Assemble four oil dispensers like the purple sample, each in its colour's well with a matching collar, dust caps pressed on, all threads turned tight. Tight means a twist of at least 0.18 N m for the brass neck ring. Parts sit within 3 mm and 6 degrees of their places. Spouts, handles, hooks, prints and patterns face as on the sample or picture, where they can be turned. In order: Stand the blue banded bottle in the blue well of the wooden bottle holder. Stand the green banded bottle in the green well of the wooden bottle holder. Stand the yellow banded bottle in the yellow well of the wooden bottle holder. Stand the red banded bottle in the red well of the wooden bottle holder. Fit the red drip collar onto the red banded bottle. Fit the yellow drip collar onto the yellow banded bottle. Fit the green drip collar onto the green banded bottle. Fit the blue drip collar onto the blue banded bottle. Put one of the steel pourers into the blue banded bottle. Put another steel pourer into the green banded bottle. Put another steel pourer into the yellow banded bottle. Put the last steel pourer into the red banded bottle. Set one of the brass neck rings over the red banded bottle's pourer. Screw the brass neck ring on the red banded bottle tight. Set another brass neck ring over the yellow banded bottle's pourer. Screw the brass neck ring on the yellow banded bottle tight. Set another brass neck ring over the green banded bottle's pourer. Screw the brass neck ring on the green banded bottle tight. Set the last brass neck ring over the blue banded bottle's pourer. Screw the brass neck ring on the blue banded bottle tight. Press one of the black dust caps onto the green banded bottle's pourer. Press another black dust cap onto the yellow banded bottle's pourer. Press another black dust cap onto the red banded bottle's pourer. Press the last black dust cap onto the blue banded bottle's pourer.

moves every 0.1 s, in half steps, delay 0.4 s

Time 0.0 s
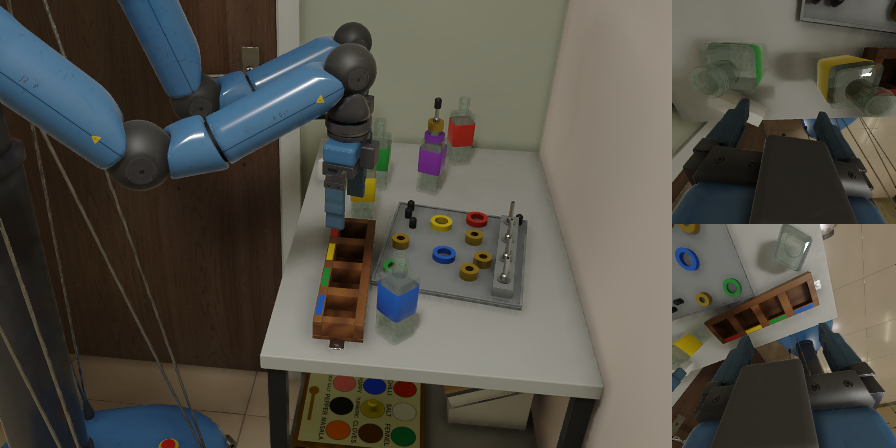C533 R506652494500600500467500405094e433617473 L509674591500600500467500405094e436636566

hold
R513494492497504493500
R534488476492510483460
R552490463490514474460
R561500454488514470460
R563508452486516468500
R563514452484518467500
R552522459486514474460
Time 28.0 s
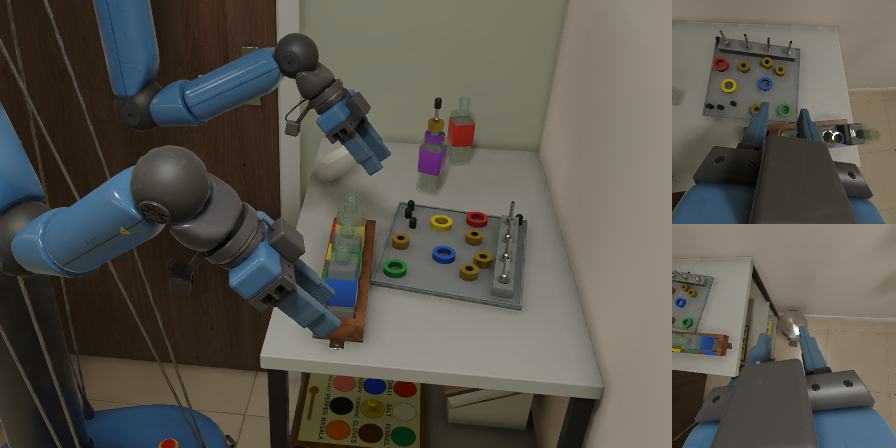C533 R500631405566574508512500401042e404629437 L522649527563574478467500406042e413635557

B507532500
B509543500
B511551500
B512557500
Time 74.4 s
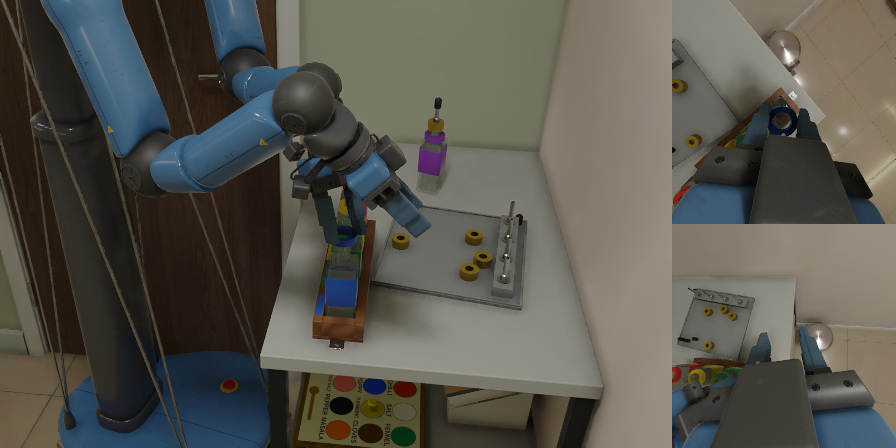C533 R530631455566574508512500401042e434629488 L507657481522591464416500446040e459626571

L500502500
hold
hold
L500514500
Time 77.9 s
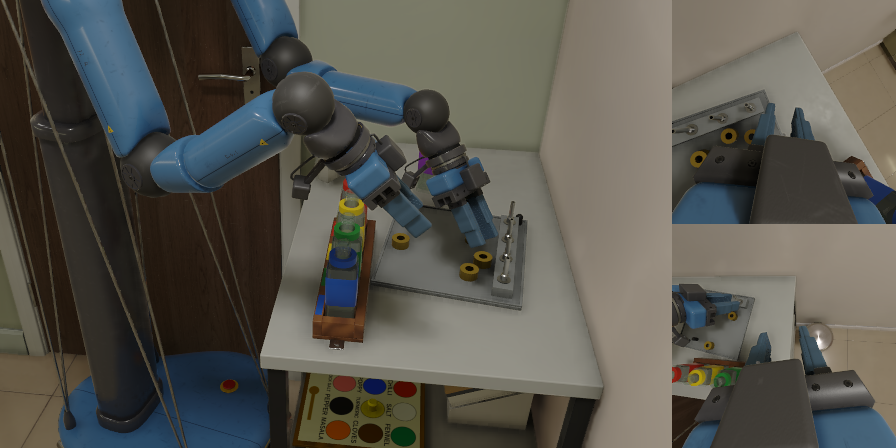C533 R530631455566574508512500401042e434629488 L567668499545578456430499428026e479621576

L502504500
hold
hold
hold
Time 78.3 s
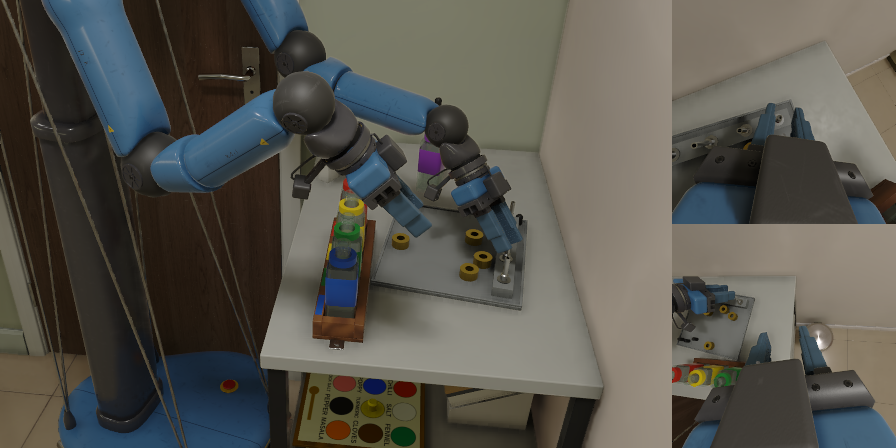C533 R530631455566574508512500401042e434629488 L579677506550574456434500425026e485618577

hold
L500520500
L498538500
L498540500
L500536500
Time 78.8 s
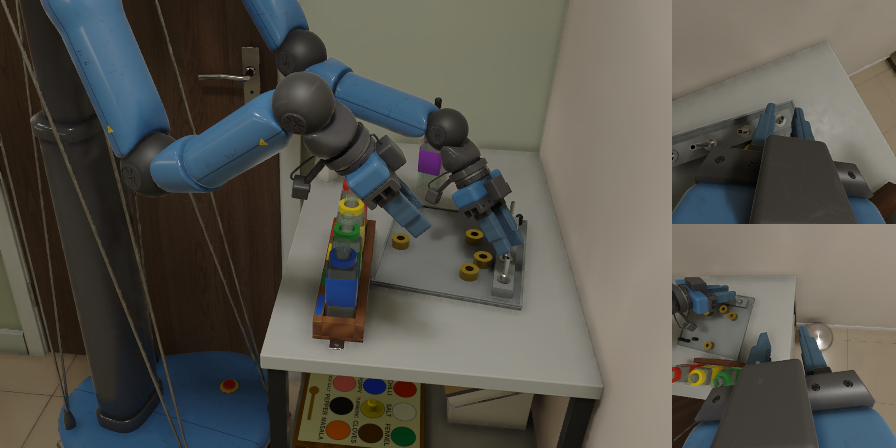C533 R530631455566574508512500401042e434629488 L579677506550574456434500425026e485618577

L500526500
L500516502
hold
hold
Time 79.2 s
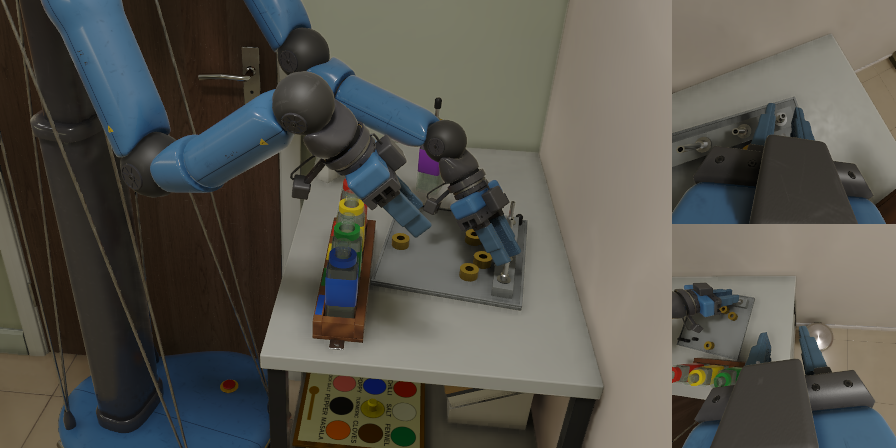C533 R530631455566574508512500401042e434629488 L579684506550574456434500425026e487617576

L498498500500500500474
hold
L500500500
hold
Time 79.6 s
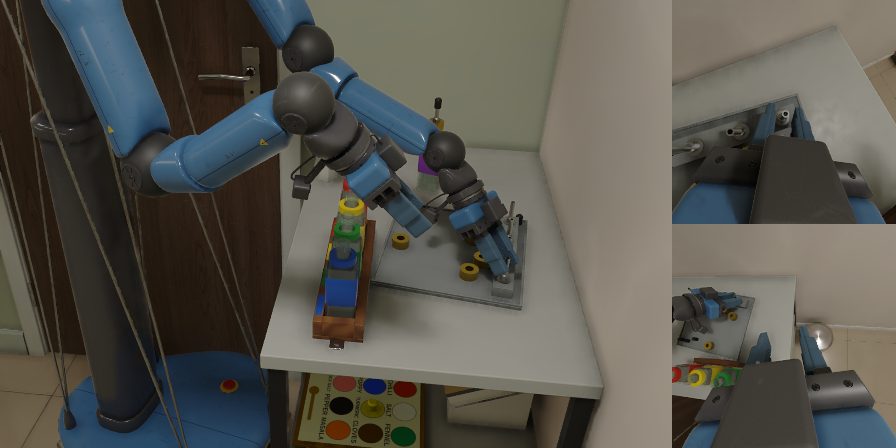C533 R530631455566574508512500401042e434629488 L579688507550574456434500425026e488615575

hold
hold
hold
hold
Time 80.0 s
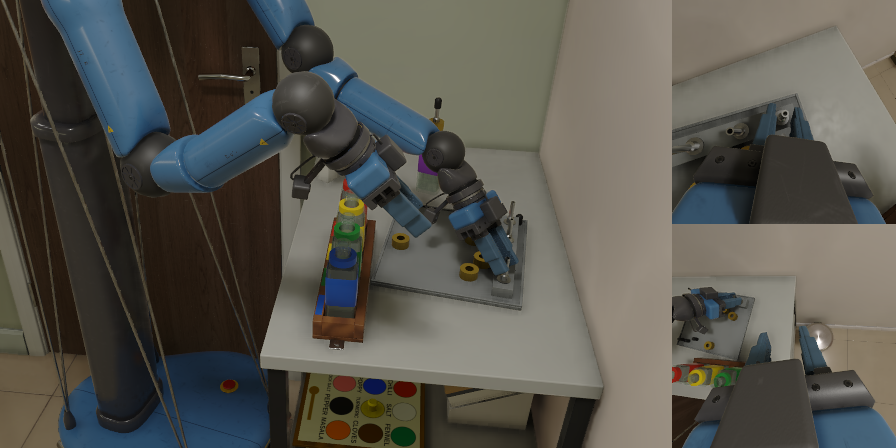C533 R530631455566574508512500401042e434629488 L579688507550574456434500425016e488615575

L498472500
L494444497
L475434492500504500500
L454432485500508500500
L432436478500510500500
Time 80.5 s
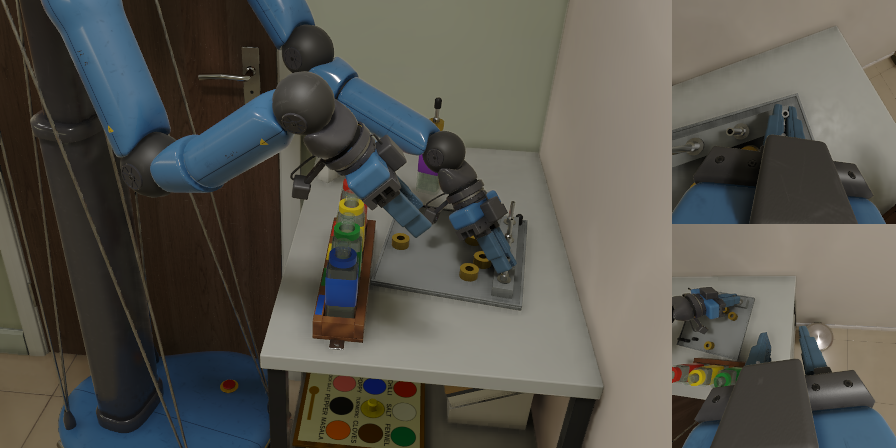C533 R530631455566574508512500401042e434629488 L579688507550574456434500425008e488615575

L419444472500510500500
L409452469500510500500
L407456469500510500500
L405460468500510500500
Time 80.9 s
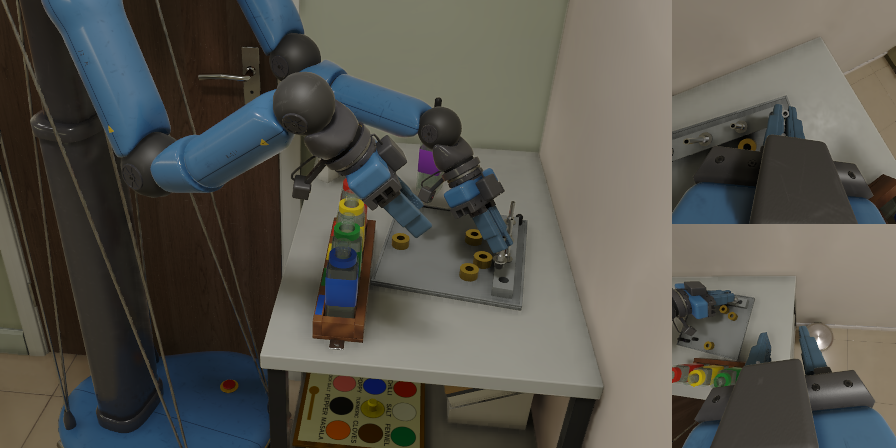C533 R530631455566574508512500401042e434629488 L574675505549574454432500427008e481621579

L404462468500512500500
L404464468500512500500
L404466466500510502500
L404466466500510502500
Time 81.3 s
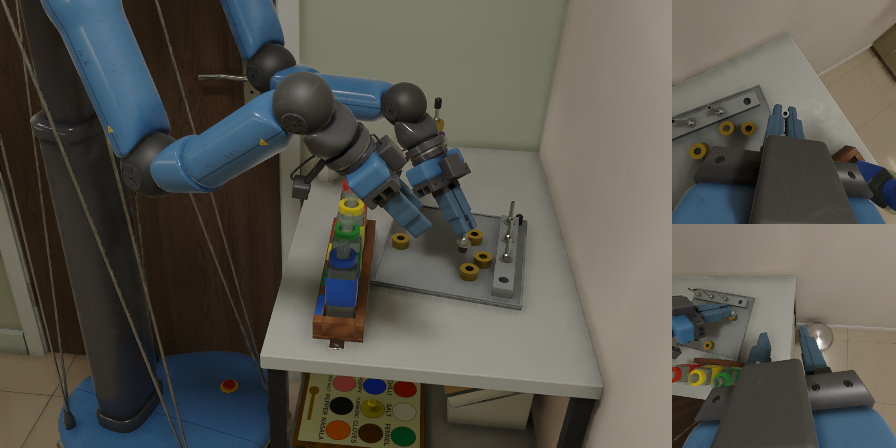C533 R530631455566574508512500401042e434629488 L554663499546574451427500432008e469627582

L404468468500512500500
L405470468500512500500
L411474471500510500500
L430484478500506500500
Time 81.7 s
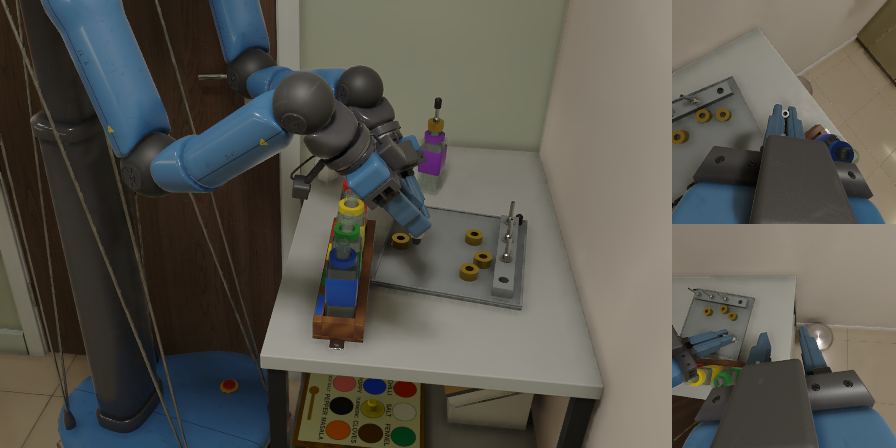C533 R530631455566574508512500401042e434629488 L533655492542574448421500438008e461630583

L452496483500504502500
L477500493
L494500497
L500500500
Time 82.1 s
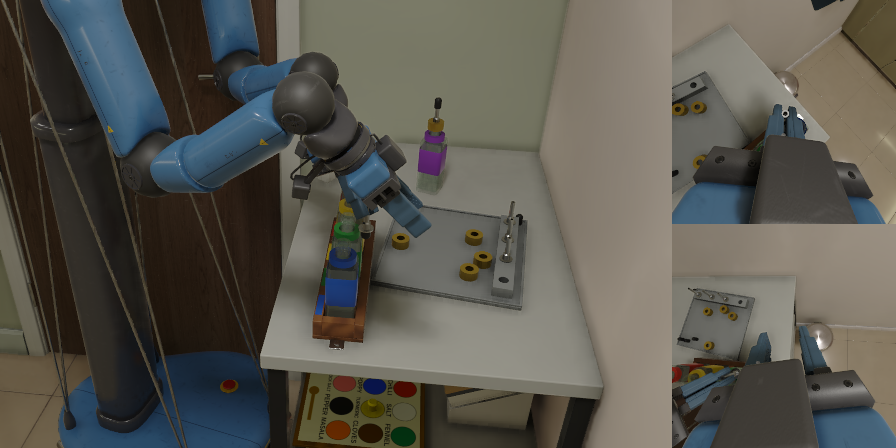C533 R530631455566574508512500401042e434629488 L512648485537574444417501445008e454631583

hold
hold
L500506500
L500514500
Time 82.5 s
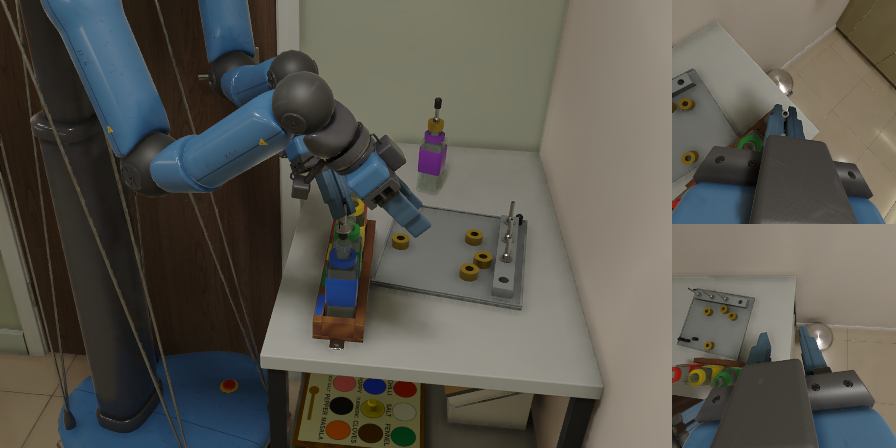C533 R530631455566574508512500401042e434629488 L506647483536575444416500446008e453631583

L500518500
L500518500
L500516500
L500512502
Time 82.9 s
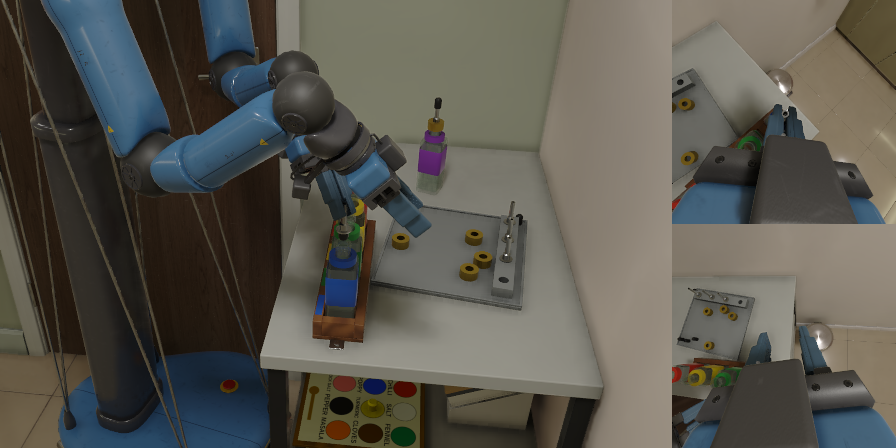C533 R530631455566574508512500401042e434629488 L506648483536575444416500446008e453631583

L500508500
L500504500500500500519
hold
hold
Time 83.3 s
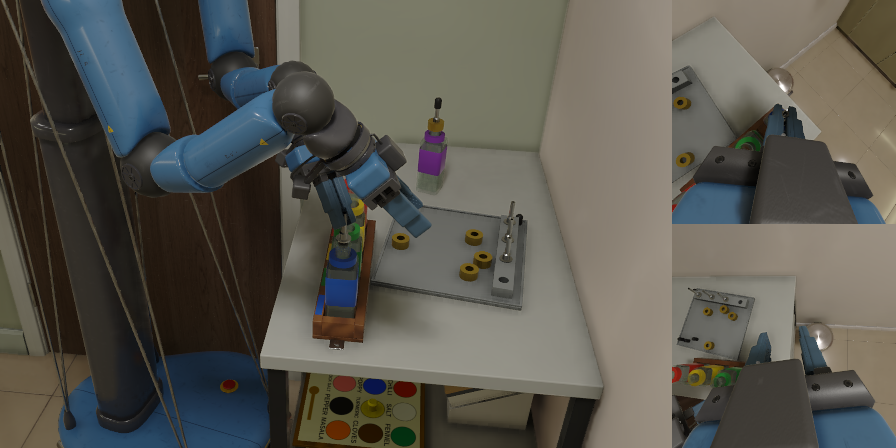C533 R530631455566574508512500401042e434629488 L506652482536575444416500446008e452632584

hold
hold
hold
hold
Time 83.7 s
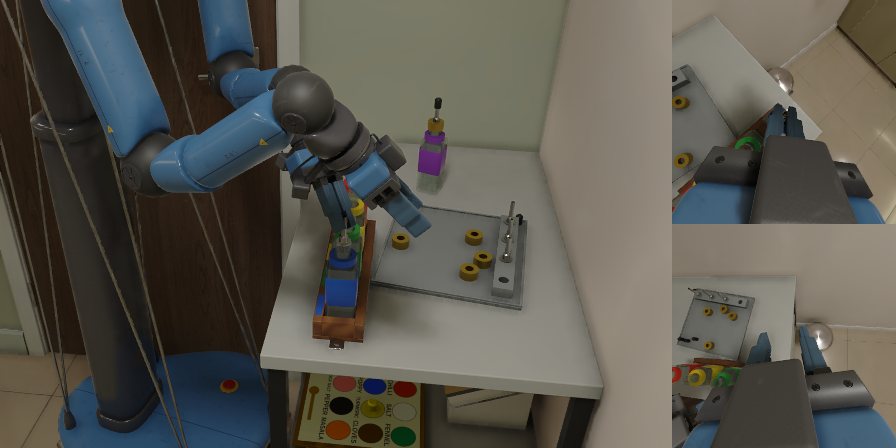C533 R530631455566574508512500401042e434629488 L506653483536575444416500446008e452632585

hold
L506484487
L514472472502496500500
L528480447504492503500
L544496433504492503500
L561506452504492503500
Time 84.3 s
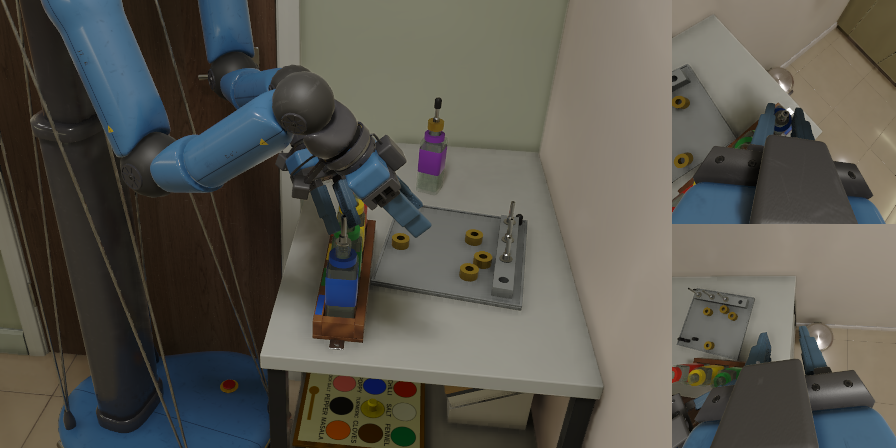C533 R530631455566574508512500401042e434629488 L506653483536575444416500446027e452632585

L574516488506492503500
L579522527504490503500
L579524556504490503500
L577526567505490505500
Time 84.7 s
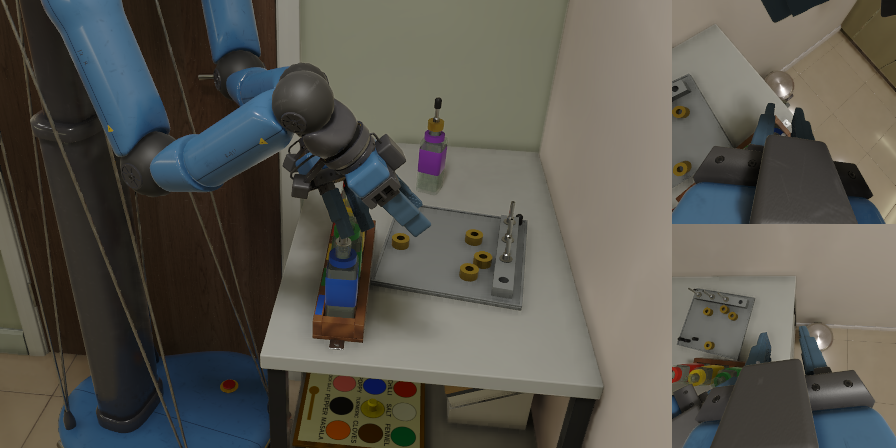C533 R530631455566574508512500401042e434629488 L512650472537576447418500442027e458627573

L577524567503490505500
L576526565504490503500
L576528565506488503500
L576526565505488505500
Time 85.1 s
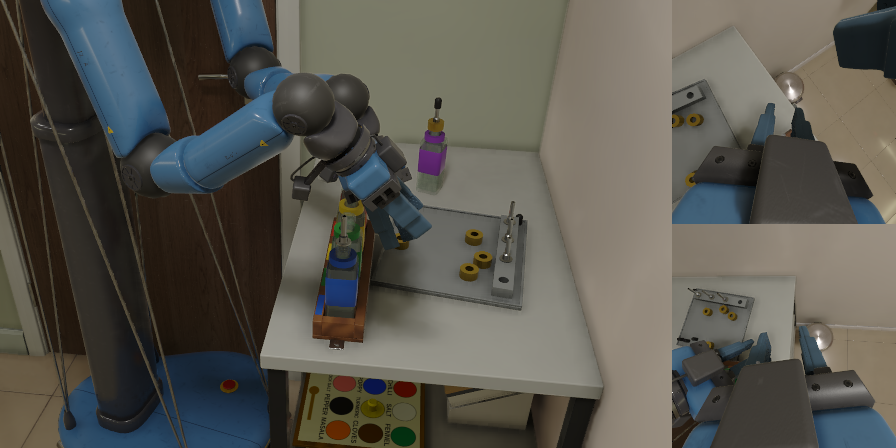C533 R530631455566574508512500401042e434629488 L529654476539579453423500437027e465624570

L576526565505490505500
L575526567505490505500
L575524567503490505500
L575526567504488503500
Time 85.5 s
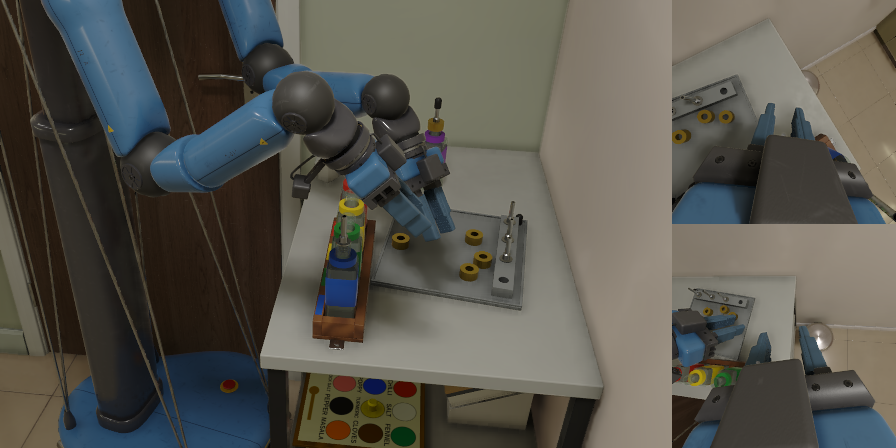C533 R530631455566574508512500401042e434629488 L547660491540582459428500431027e471624574

L576528565504488503500
L570534560503490505500
L563536555503490505500
L547534541504494503500
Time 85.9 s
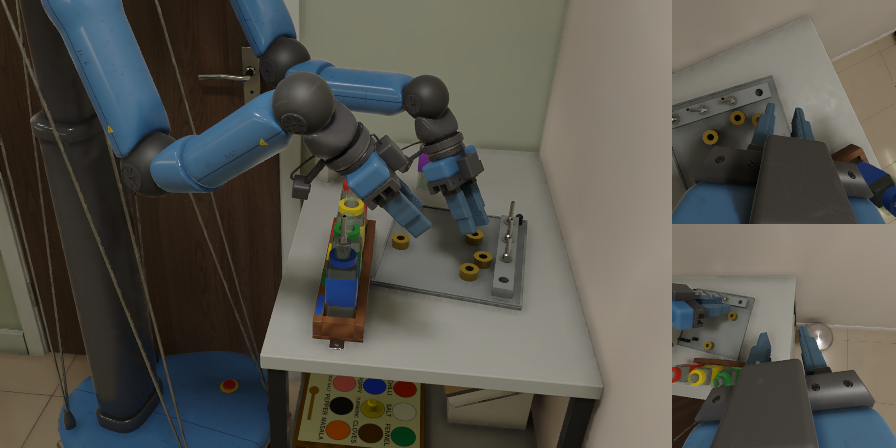C533 R530631455566574508512500401042e434629488 L564666505539585464433500425027e479622577

L529528526502496500500
L510516512502498500500
L502504502
hold
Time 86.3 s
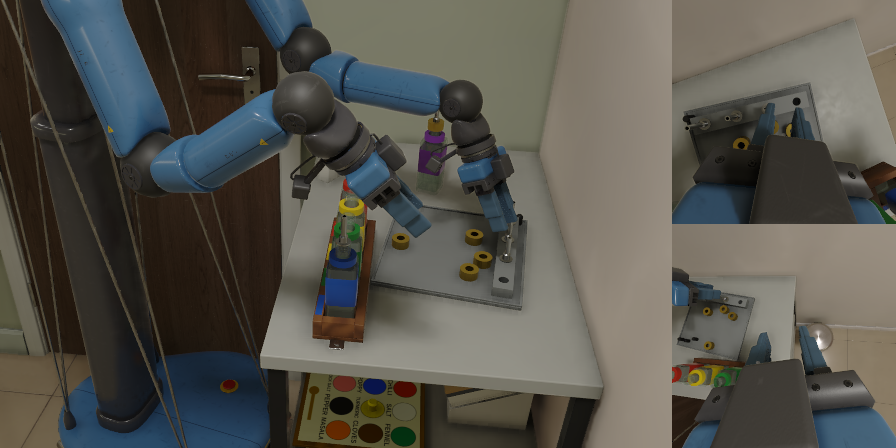C533 R530631455566574508512500401042e434629488 L579674519539587470440500420027e488617579

hold
hold
hold
L500520502
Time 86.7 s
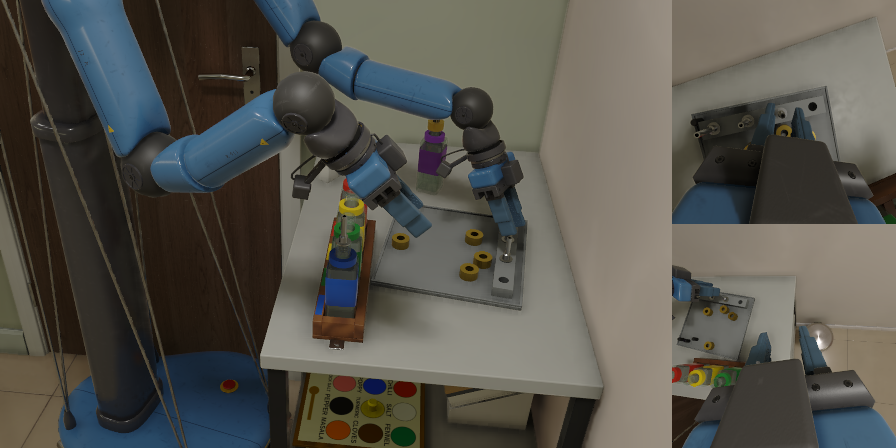C533 R530631455566574508512500401042e434629488 L583678522539587472441500419027e492614578

L500538502
L500540500
L500534500
L498524500
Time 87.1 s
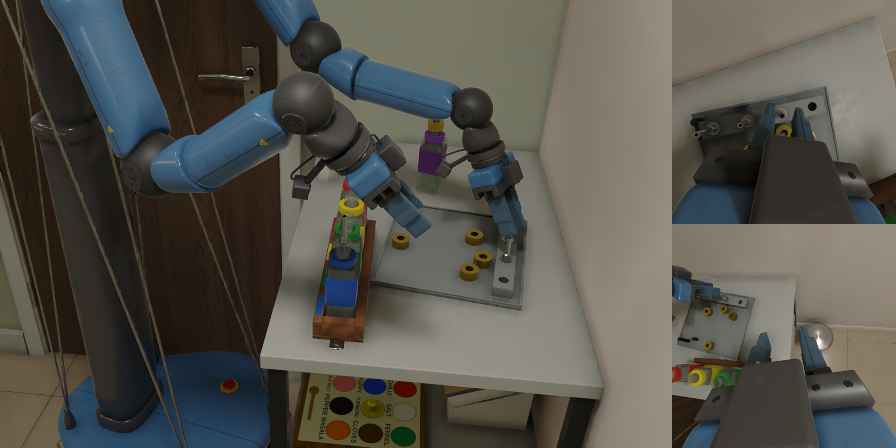C533 R530631455566574508512500401042e434629488 L583679522539587472441500419027e492614578

L498516500
L500508500
hold
hold
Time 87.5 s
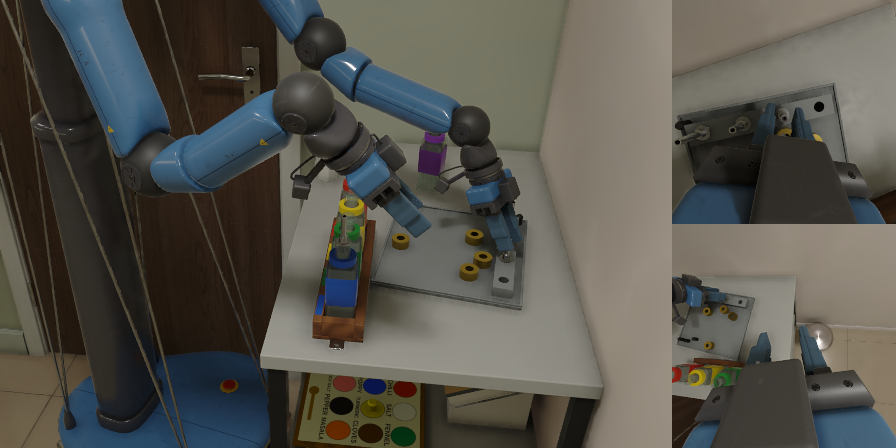C533 R530631455566574508512500401042e434629488 L583687522539588472441500419027e494612577

L500498500500500500474
hold
hold
hold
hold
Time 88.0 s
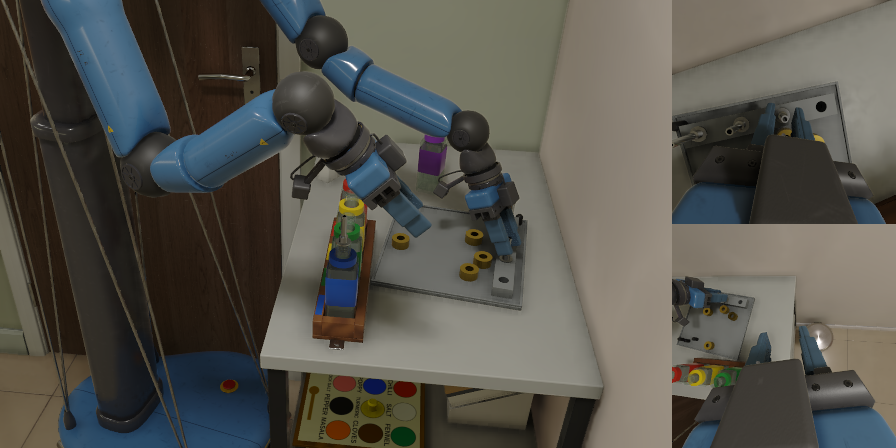C533 R530631455566574508512500401042e434629488 L583689522539587472441500419027e495611577

hold
hold
hold
L498472500
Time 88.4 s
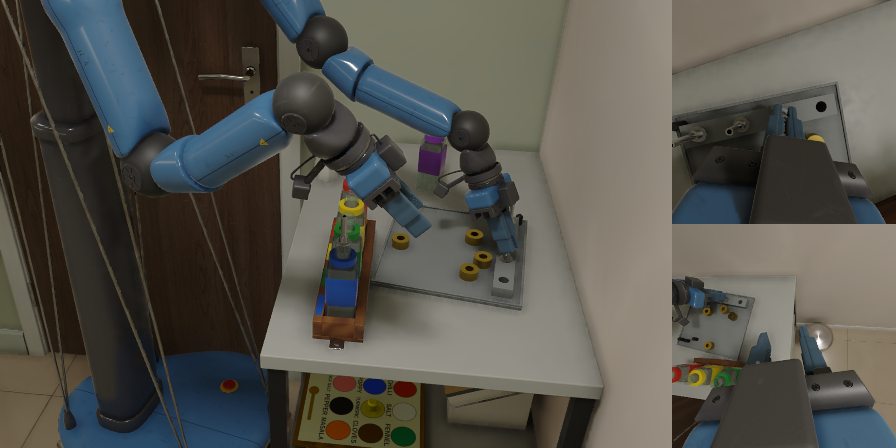C533 R530631455566574508512500401042e434629488 L583689522539588472441500419008e495611577

L494444499
L473432494500506500500
L449432487500510500500
L430438480500512500500
L415444476500514500500
L407452475500514500500
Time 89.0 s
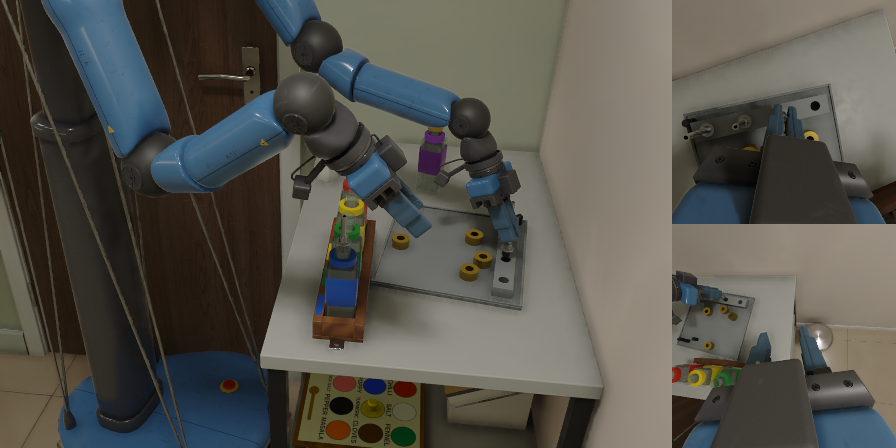C533 R530631455566574508512500401042e434629488 L582681522539587471441500419008e492614578

L405458472500514502500
L403460472500514502500
L403462472500514500500
L401466472500514500500
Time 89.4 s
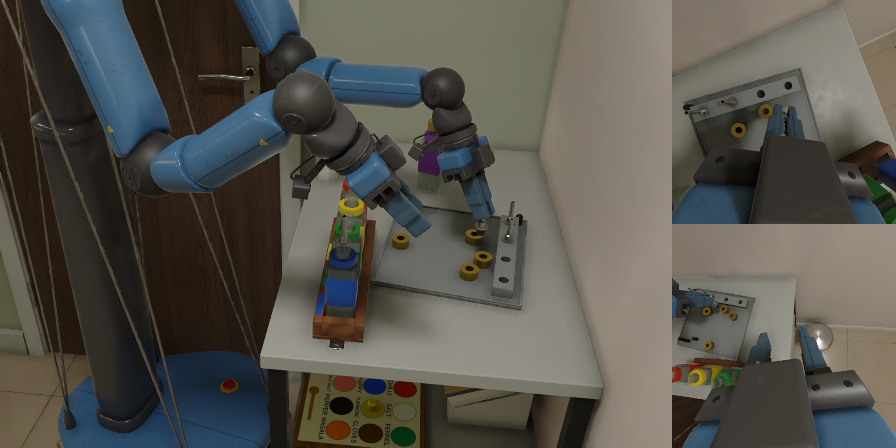C533 R530631455566574508512500401042e434629488 L566667518537587468433501426008e480622581

L401466474500514502500
L401466474500514502500
L401468472500516500500
L401472472500514500500
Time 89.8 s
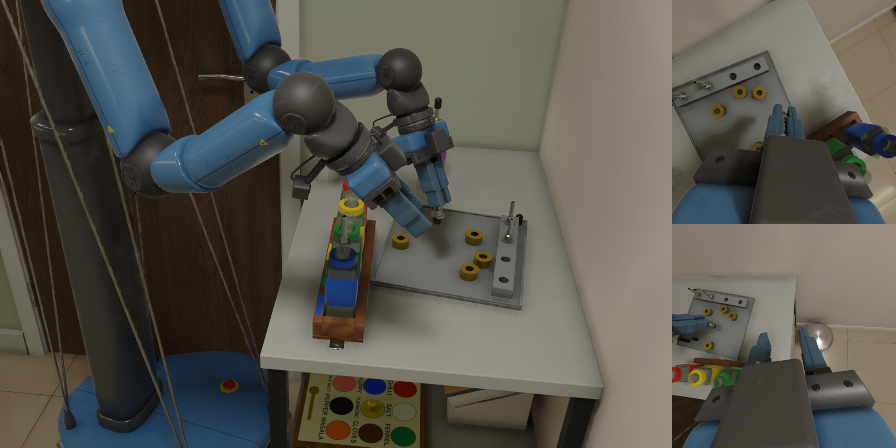C533 R530631455566574508512500401042e434629488 L545658512533587464426501433008e469628584

L407476475500512502500
L426484479500510502500
L450496485500508500500
L475500492
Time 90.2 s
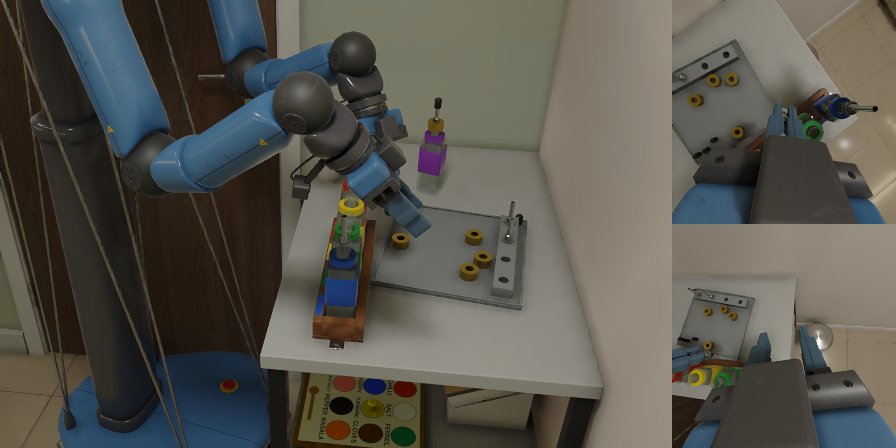C533 R530631455566574508512500401042e434629488 L523651506529587461419501441008e460631586

hold
L500500500500500502500
hold
L500500500
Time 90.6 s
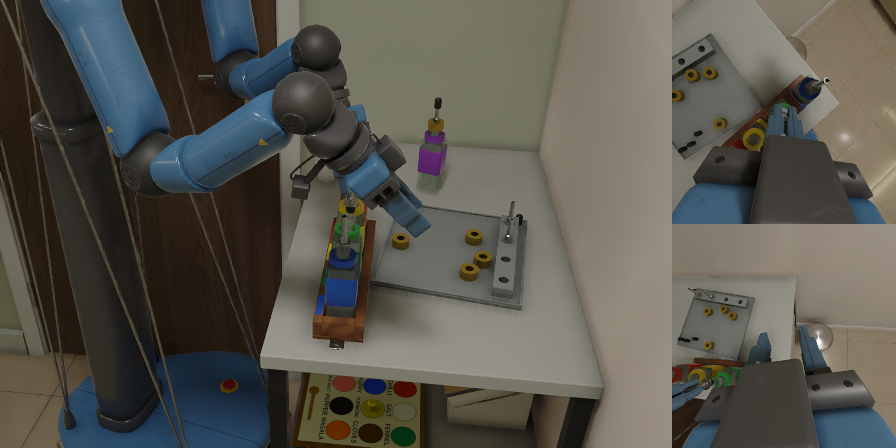C533 R530631455566574508512500401042e434629488 L508648502527587459415501447008e455632587

L500506500
L498512500
L498518500
L500520500
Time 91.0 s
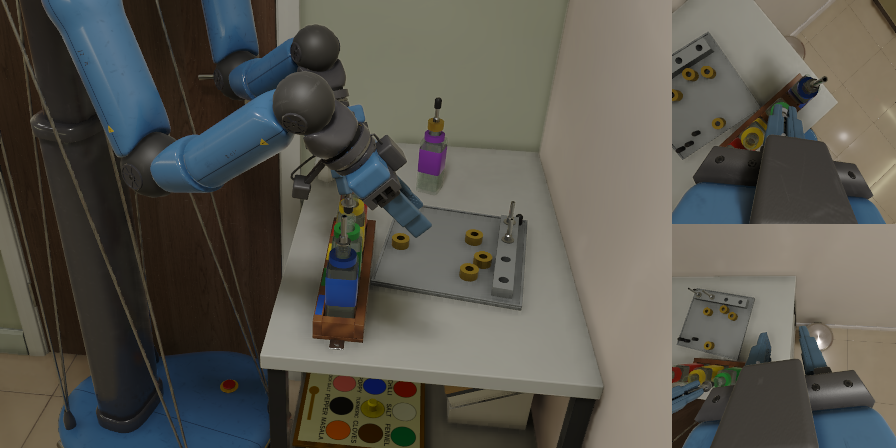C533 R530631455566574508512500401042e434629488 L508648502526587459415500447008e454632587

L500516500
L500512502
L500508500
L500504500500500500519
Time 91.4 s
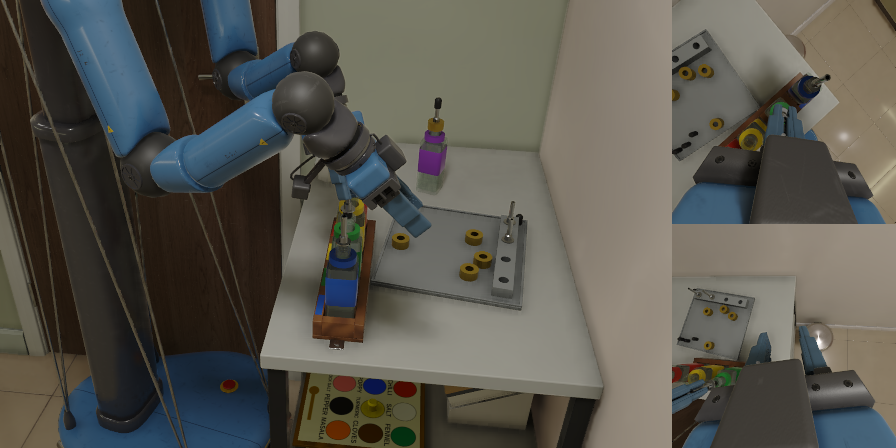C533 R530631455566574508512500401042e434629488 L508651502526587459415500447008e454632588

hold
hold
hold
hold
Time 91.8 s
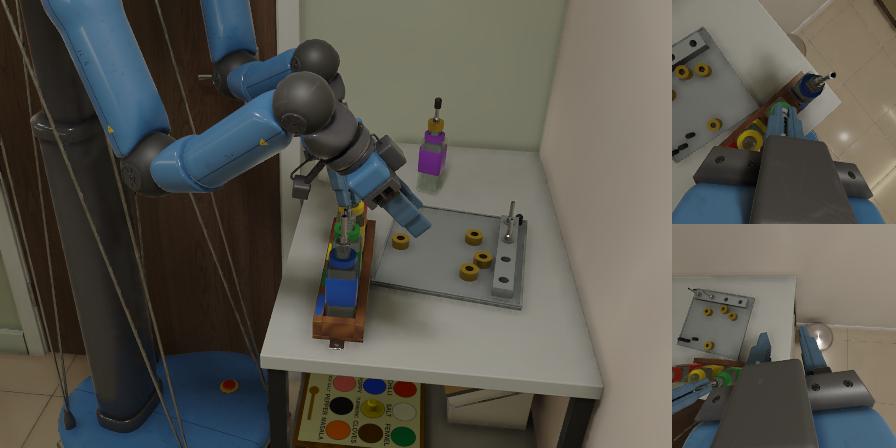C533 R530631455566574508512500401042e434629488 L508654502526587459415500447008e453633589

hold
L506484487500498500500
L514472472502496500500
L528480447502494500500
L544494431502494500500
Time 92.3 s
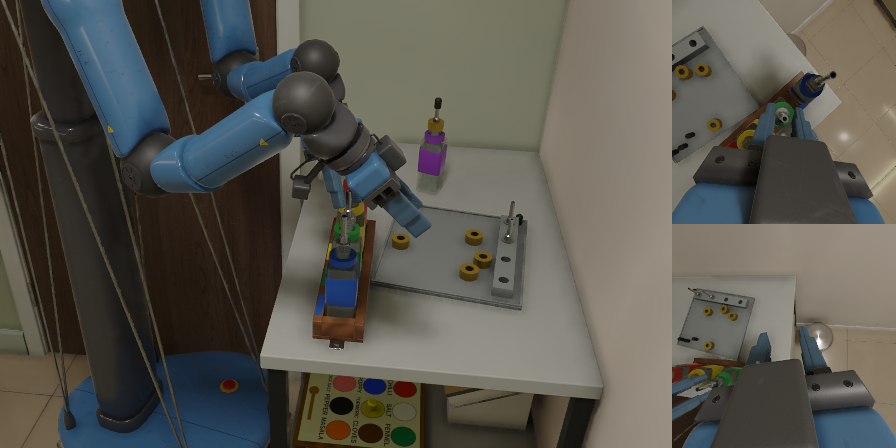C533 R530631455566574508512500401042e434629488 L508654502526587459415500447027e453633589

L562506450502494500500
L573514484502492500500
L580520523500492502500
L582524550500492502500
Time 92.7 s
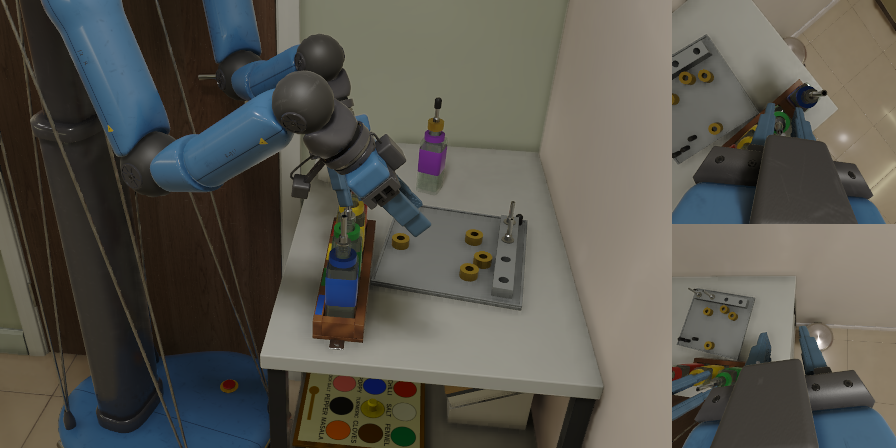C533 R530631456566574508512500401042e434629488 L511650495527588460417500444027e457630581

L580526562500492500500
L578526564500492500500
L578526564502492500500
L578524562502492500500
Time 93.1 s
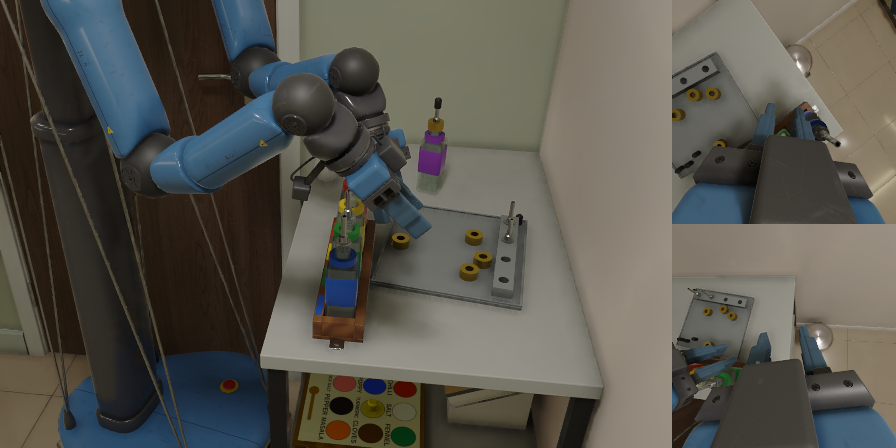C533 R530631455566574508512500401042e434629488 L527653491528589463420500440027e466626574

L578526562502490500500
L578526564502490500500
L580524564502492500500
L578526564502492500500
